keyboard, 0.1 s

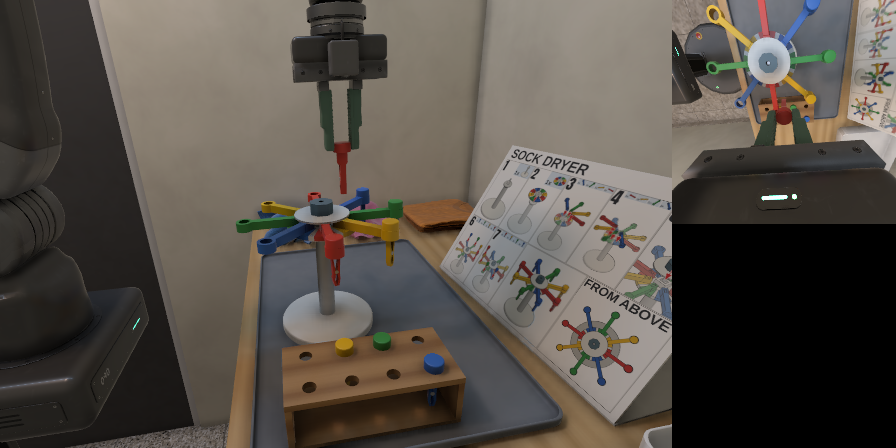R 5 67 480, 1 100 -1, 99 0 16, 22. Base. Camera 396, -1 36 93, 100 4 0

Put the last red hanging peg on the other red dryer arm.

> a7 f3 w27 x22
